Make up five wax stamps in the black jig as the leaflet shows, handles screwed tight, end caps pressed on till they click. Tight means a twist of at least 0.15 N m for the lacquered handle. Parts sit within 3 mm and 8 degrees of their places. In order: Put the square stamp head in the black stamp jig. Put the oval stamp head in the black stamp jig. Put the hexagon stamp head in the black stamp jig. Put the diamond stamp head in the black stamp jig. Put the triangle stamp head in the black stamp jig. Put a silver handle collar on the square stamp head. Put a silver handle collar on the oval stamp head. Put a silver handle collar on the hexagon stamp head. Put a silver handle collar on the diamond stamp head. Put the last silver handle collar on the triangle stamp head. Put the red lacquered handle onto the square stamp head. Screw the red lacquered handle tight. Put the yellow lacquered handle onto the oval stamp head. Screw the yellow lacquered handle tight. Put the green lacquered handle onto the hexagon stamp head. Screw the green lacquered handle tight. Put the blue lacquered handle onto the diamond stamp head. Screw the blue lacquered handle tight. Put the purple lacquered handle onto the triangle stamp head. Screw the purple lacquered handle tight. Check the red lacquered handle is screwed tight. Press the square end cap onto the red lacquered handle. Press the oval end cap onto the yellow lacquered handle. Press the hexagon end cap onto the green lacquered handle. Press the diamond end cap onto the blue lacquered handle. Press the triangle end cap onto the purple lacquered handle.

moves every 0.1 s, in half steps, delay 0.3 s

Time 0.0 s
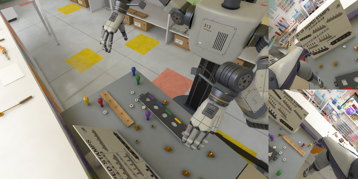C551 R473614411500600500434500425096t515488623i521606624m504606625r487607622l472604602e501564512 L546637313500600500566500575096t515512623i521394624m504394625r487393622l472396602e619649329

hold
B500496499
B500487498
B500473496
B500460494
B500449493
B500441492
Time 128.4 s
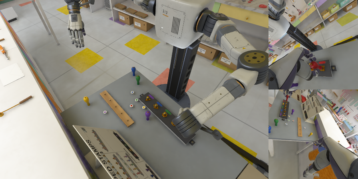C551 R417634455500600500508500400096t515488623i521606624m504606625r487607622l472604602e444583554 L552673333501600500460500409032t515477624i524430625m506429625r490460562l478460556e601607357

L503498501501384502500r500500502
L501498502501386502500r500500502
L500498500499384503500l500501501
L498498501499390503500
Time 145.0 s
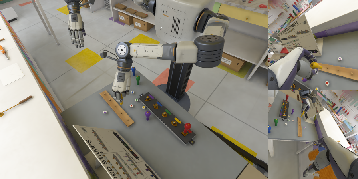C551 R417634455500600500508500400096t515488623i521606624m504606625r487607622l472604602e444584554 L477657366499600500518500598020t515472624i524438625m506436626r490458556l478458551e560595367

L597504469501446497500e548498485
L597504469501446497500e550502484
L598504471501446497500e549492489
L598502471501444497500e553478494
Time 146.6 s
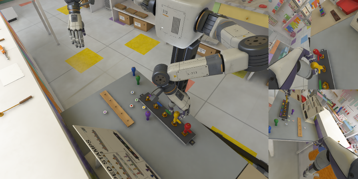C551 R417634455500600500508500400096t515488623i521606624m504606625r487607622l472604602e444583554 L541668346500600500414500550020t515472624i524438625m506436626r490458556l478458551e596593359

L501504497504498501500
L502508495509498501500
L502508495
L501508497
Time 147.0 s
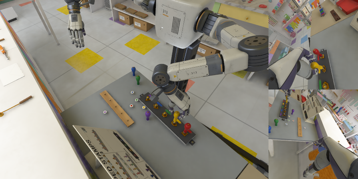C551 R417634455500600500508500400096t515488623i521606624m504606625r487607622l472604602e444583554 L541668346500600500414500550020t515472624i524438625m506436626r490458556l478458551e596593359

L500506500
L500506500
L500504500
L500504500t499484496m500509496r500499500
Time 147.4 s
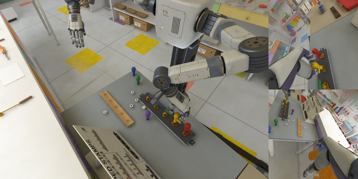C551 R417634455500600500508500400096t515488623i521606624m504606625r487607622l472604602e444583554 L541670346499600504413497550020t515472624i524438625m506436626r490458556l478458551e597594359

hold
hold
hold
L500504500
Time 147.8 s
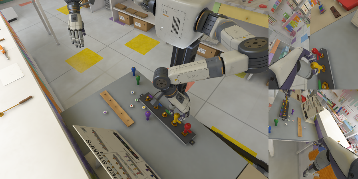C551 R417634455500600500508500400096t515488623i521606624m504606625r487607622l472604602e444583554 L541671346499600504413497550020t514472624i524438625m506436626r490457556l478458551e596594358

L500506500500506500500
L500504500500528500500
L500504500502554499500t501484495i499505498
L500502500502582499500e548490504
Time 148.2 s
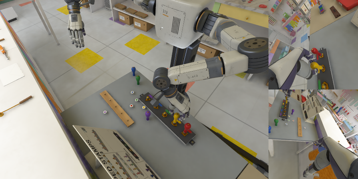C551 R417634455500600500508500400096t515488623i521606624m504606625r487607622l472604602e444583554 L541671346499600504413497550020t514473624i524439625m506437625r490457556l478458551e596595358

L500504500500602500500
L501504502500610500500e594522507
L501504502500612500500e608550510
L502502499500612500500
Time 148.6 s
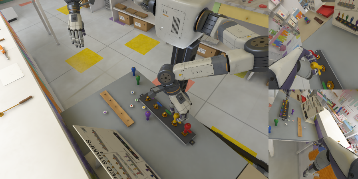C551 R417634455500600500508500400096t515488623i521606624m504606625r487607622l472604602e444583554 L541671346501600505443497582020t514472624i524438625m506437625r490457556l478458551e602594359

L502502499498610501500
L500504500499610503500
L501504502501606502500
L502502499501596502500
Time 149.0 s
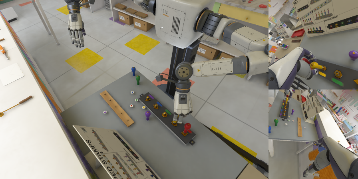C551 R417634455500600500508500400096t515488623i521606624m504606625r487607622l472604602e444583554 L541671346505600503519497598020t514472624i524438625m506437625r490457556l478458551e622600361

L503502497501588502500
L501502497501582502500
L502502499501580502500
L502502499501576502500
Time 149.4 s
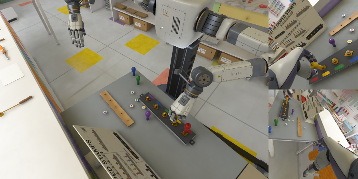C551 R417634455500600500508500400096t515488623i521606624m504606625r487607622l472604602e444583554 L541671347505600499575496566020t515472624i524438625m506437625r490457556l478458551e639607368

L502504499501578502500
L502504499500582500500
L502504499502588499500
L501504497502596499500
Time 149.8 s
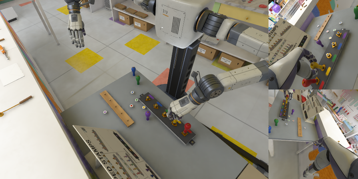C551 R417634455500600500508500400096t515488623i521606624m504606625r487607622l472604602e444583554 L541671347503600496600497508020t515472624i524438625m506437625r490457556l478458551e642609370

L499504498502604499500
L500504500502610499500
L502504499502610499500e408490469
L502502499502612499500
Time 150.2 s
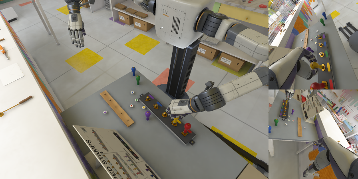C551 R417634455500600500508500400096t515488623i521606624m504606625r487607622l472604602e444583554 L541671346500600495584497445020t515472624i524438625m506437625r490457556l478458551e634608365

L501502497501612497500
L499504498501610497500e410498486
L499504498499610498500
L499502498499612498500e428490496
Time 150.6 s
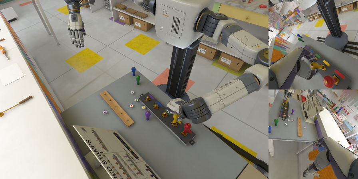C551 R417634455500600500508500400096t515488623i521606624m504606625r487607622l472604602e444583554 L541671346496600496519497402020t515472624i524438625m506437625r490457556l478458551e617607359

L499502498499610498500
L499502498499576498500
hold
L500502500499508498500
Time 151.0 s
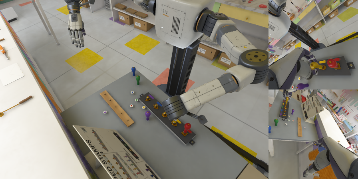C551 R417634455500600500508500400096t515488623i521606624m504606625r487607622l472604602e444583554 L541671346495600499452497412020t515472624i524438625m506437625r490457556l478458551e600606357

hold
Lt500487497i499505499m500508497
Lt500494499i500502500m500503499
Lt500501500i500499500m500499500
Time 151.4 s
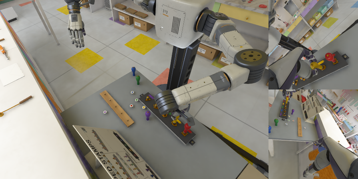C551 R417634455500600500508500400096t515488623i521606624m504606625r487607622l472604602e444583554 L541671346495600501425497433020t515472624i524438625m506437625r490457556l478458551e596605357

Lt500503500i500497500m500497500
Lt500504500i500495500m500495500
Lt500505500i500493500m500493500r500502503l501502502
Lt500502500m500495500r500501503l500501503
Lm500498500r500502507l501502505
L500498500500498500500l500501504
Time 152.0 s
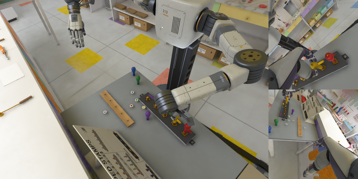C551 R417634455500600500508500400096t515488623i521606624m504606625r487607622l472604602e444583554 L541672346496600501425497434026t515475624i524435625m506433625r490457556l478458551e596605357

L500500500500492500500r500500504
L500500500502480499500r500500502l500500502e504498501
L502502499502448499500r500500502
L501500497503412497500l501500502e534504500
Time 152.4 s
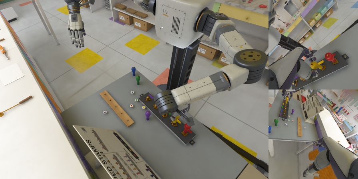C551 R417634455500600500508500400096t515488623i521606624m504606625r487607622l472604602e444583554 L541672346496600500425497434034t515478624i524430625m506429625r490459561l478460555e596605357

L502500499503392497500
L500498500503388497500r500501501
L501500502503386497500l500501501e584508510
L500498500501384497500
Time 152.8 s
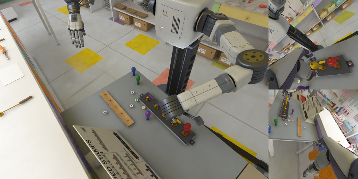C551 R417634455500600500508500400096t515488623i521606624m504606625r487607622l472604602e444583554 L541672346496600500446498416033t515477624i524429625m506429625r490459565l478460558e599606357

L500498500500384500500
L500500500500386500500e603500533
L501500502500388500500
L499498503501392502500
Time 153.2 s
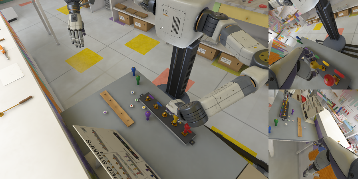C551 R417634455500600500508500400096t515488623i521606624m504606625r487607622l472604602e444583554 L541672346500600500523500403033t515477624i524429625m506429625r490460566l479461559e615607359

L499498503499402503500
L501500502498412501500
L499500503498420501500
L498498501499422503500
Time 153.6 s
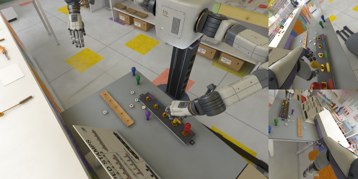C551 R417634455500600500508500400096t515488623i521606624m504606625r487607622l472604602e444584554 L542672346501600500591499458033t515477624i524429625m506429625r490460566l478461560e634608365

L498500501501424502500
L498500501500424500500
L498500501500422500500
L497498499498418501500
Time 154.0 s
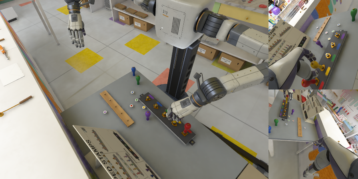C551 R417634455500600500508500400096t515488623i521606624m504606625r487607622l472604602e444584554 L542672346501600500598499518033t515477624i524429625m506429625r490460566l478461560e643610371

L497500499498412501500
L497500499500402500500
L497500499500392500500
L497500499499388498500
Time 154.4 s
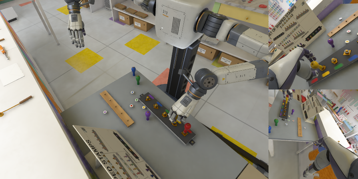C551 R417634455500600500508500400096t515488623i521606624m504606625r487607622l472604602e444584554 L541672346500600501579499562033t515477624i524429625m506429625r490460566l478461560e642610370

L498502501501386497500e382482462
L498500501501384497500
L499500498501384497500e391492480
L500502500501384497500e396482489
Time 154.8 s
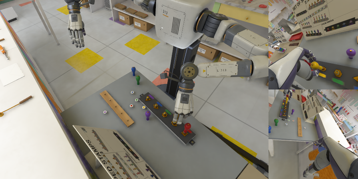C551 R417634455500600500508500400096t515488623i521606624m504606625r487607622l472604602e444584554 L541671346499600500519500598033t515477624i524429625m506429625r490460566l478461560e626608362

L500500500501394497500e412460498
L501498502501432497500
L501498502501470497500
hold
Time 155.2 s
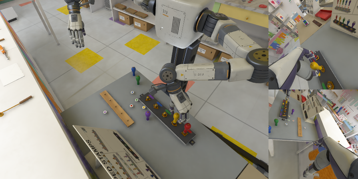C551 R417634455500600500508500400096t515488623i521606624m504606625r487607622l472604602e444583554 L541672346499600500432499574033t515477624i524429625m506429625r490460566l478461560e604605357

hold
Lt500495500i500504500m500505500
hold
Lt500495500i500504500m500505500
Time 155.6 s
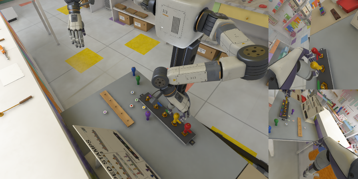C551 R417634455500600500508500400096t515488623i521606624m504606625r487607622l472604602e444583554 L541671346500600500413500550033t515477624i524429625m506429625r490460566l478461560e597601357

Lt500496500i500504500m500505500
Lt500501500i500504500m500501500
Lt500499499i500499500m500501499
Lt500493498i499501499m500503498r500499499l501500499
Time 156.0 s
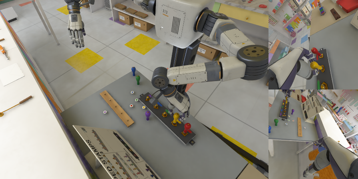C551 R417634455500600500508500400096t515488623i521606624m504606625r487607622l472604602e444583554 L541671346500600500413500550025t515473624i524433625m506433625r490460566l478461560e597601357

Lt501486497i499503499m500506498r500500497l501500497
L500500500500504500500t501484496i499506498m500508497
L500502500500528500500r500500497l501500497e513490502
L500502500500556500500t500492498i499504499m500507498r500500497l501499497
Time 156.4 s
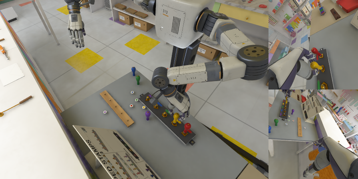C551 R417634455500600500508500400096t515488623i521606624m504606625r487607622l472604602e444583554 L541671346500600500413500550023t515473624i524435625m506434625r490460566l479461560e597601357

L500502500500582500500
L502502499500600500500t500491498r500500497l500500498e573496508
L503502501501608502500t500490497r500499497l500500498
L503502501501610502500t500488497i500504499l500500498
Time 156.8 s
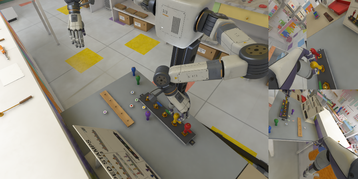C551 R417634455500600500508500400096t515488623i521606624m504606625r487607622l472604602e444583554 L541672346500600500425500566021t516471624i523436624m506434625r490460562l479461556e600600357

L503502501500610500500t500486496i500505499m500507497r500499498l500499498e612522528
L503502501498610501500m500508497r500499498
L501502502501606502500t499486496l500499499
L502502499501600502500r500499499l500499499
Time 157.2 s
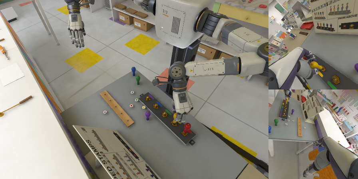C551 R417634455500600500508500400096t515488623i521606624m504606625r487607622l472604602e444583554 L541672346500600501490499599021t516471624i523436625m506435625r490460559l479460553e618601360

L501502497501590502500
L502502499501582502500
L502502499501578502500r499499499l500499500e523504517
L503502497503576501500
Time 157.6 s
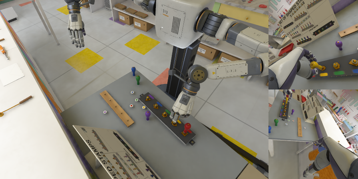C551 R417634455500600500508500400096t515488623i521606624m504606625r487607622l472604602e444583554 L541672347501600500561499579021t516471624i524436625m507435625r490459557l478459551e638607367

L503502497503574501500
L501504497501574502500e490510491
L501504497500576500500
L501502497502582499500
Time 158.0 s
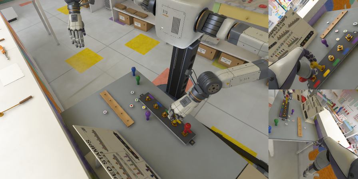C551 R417634455500600500508500400096t515488623i521606624m504606625r487607622l472604602e444584554 L541672347501600500594499533021t516471624i524436625m507435625r490458556l478458551e643608371

L501502497502588499500
L499504498502598499500e430492466
L499504498502606499500
L499502498502610499500e400490464
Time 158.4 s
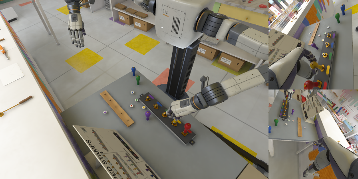C551 R417634455500600500508500400096t515488623i521606624m504606625r487607622l472604602e444583554 L542672347500600499598499478021t516471624i524436625m507435625r490458556l478458551e639609368

L499502498502610499500
L499502498499612498500e396494476
L499502498499612498500
L499502498499610496500e407494489
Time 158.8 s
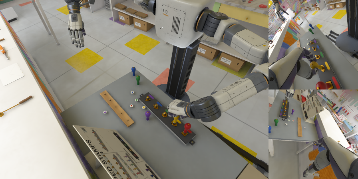C551 R417634455500600500508500400096t515488623i521606624m504606625r487607622l472604602e444583554 L542672347499600500558500418021t516471624i524436625m507435625r490458556l478458551e623608361

L499502498499610496500
L499502498499612496500e427488499
L499502498501598497500
L499502498499560498500
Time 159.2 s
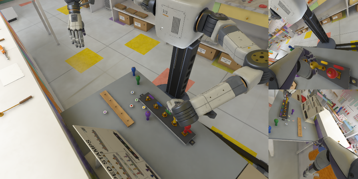C551 R417634455500600500508500400096t515488623i521606624m504606625r487607622l472604602e444583554 L542672346499600500482500402021t516471624i524436625m507435625r490458556l478458551e604607357

L499502498
hold
hold
L500502500499500498500t499491498i500503499m499505499
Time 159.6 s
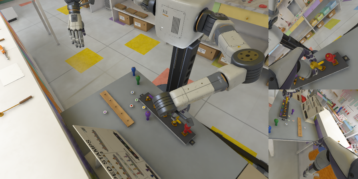C551 R417634455500600500508500400096t515488623i521606624m504606625r487607622l472604602e444583554 L541672346499600501428500431021t516471624i524436625m507435625r490458556l478458551e594605357

Lt500498500i500501500m500501500
Lt500502500i500498500m500499500
Lt500503500i500496500m501496500
Lt500504500i500496500m500496500
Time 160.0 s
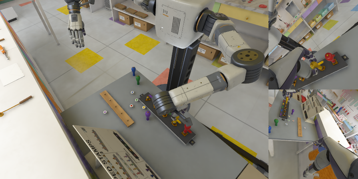C551 R417634455500600500508500400096t515488623i521606624m504606625r487607622l472604602e444583554 L541672346500600500425500434021t516471624i524436625m506435625r490458556l478458551e593605357

L499500498
Li500498500m500498500r500501502l501502502
Li500498500r500502506l500501503
L500500500500496500500t499501500l501502505
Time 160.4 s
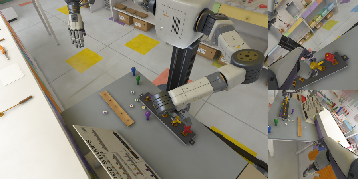C551 R417634455500600500508500400096t515488623i521606624m504606625r487607622l472604602e444583554 L541672346500600500425500434027t516474624i524433625m507431625r490458556l478458551e593605357

L500500500500488500500l500501504
L500502500500470500500r500500502e506496500
L501500502500434500500t500501500r500500502l500500502
L502498499500402500500
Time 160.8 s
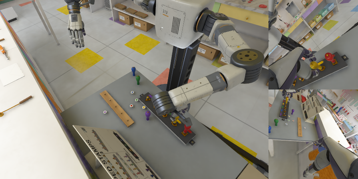C551 R417634455500600500508500400096t515488623i521606624m504606625r487607622l472604602e444583554 L541672346500600500426500433031t516476624i524430625m507429626r490459561l478460554e593605357

L504500501500388500500r500500502l501500502e571508502
L503500501501386502500r500500502
L501498502501386502500
L501498502501384502500l500500501e602506518
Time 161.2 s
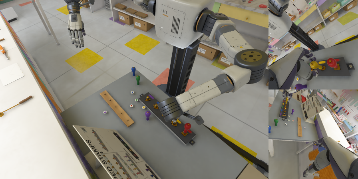C551 R417634455500600500508500400096t515488623i521606624m504606625r487607622l472604602e444583554 L541672346500600500452500412032t515477624i524430625m507429626r490460563l478460557e598606357

L501498502501386502500
L501498502501386502500
L501500502499390503500
L500498500499396503500e582504539
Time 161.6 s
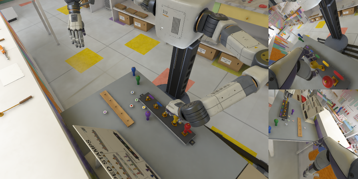C551 R417634455500600500508500400096t515488623i521606624m504606625r487607622l472604602e444583554 L542672346501600500541499409033t515477624i524430625m507429626r490460565l479460559e617607359

L498498501499406503500
L499498503500416500500
L499500503500422500500
L498500501498424501500
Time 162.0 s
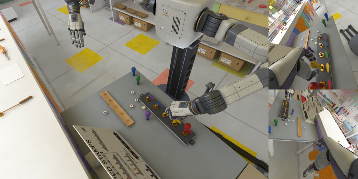C551 R417634455500600500508500400096t515488623i521606624m504606625r487607622l472604602e444583554 L542672346501600500594499465033t515477624i524430625m507429626r490460566l478461559e636609366

L498500501499424503500
L498498501500424500500
L498500501500420500500
L497500499498414501500
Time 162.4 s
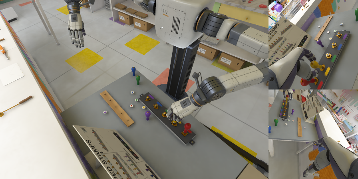C551 R417634455500600500508500400096t515488623i521606624m504606625r487607622l472604602e444583554 L542672346501600500597499523033t515477624i524430625m507429626r490460566l478461559e643610371

L497500499498406501500
L497500499500396500500
L497500499500388500500
L497500499499386498500
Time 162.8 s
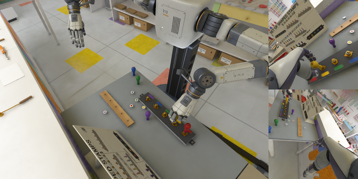C551 R417634455500600500508500400096t515488623i521606624m504606625r487607622l472604602e444583554 L541672347500600500569500572033t515477624i524430625m507429626r490460566l478461559e641609369

L497500499501384497500e377486466
L500502500501386497500
L500500500501386497500e395492485
L501502502503384497500e404478492
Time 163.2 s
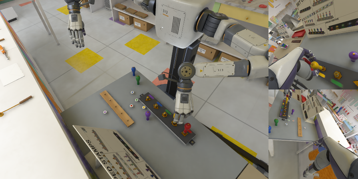C551 R417634455500600500508500400096t515488623i521606624m504606625r487607622l472604602e444583554 L541672346499600500498500600033t515477624i524430625m507429626r490460566l478461559e623607361

L500500500503408497500e425466499
L500498500501452497500
hold
hold
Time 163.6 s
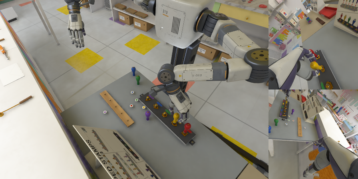C551 R417634455500600500508500400096t515488623i521606624m504606625r487607622l472604602e444583554 L541672346499600500433499575033t515477624i524430625m507429626r490460566l478461559e602604357

hold
Lt500495500i500503501m499506500
hold
Li500504500m500506500
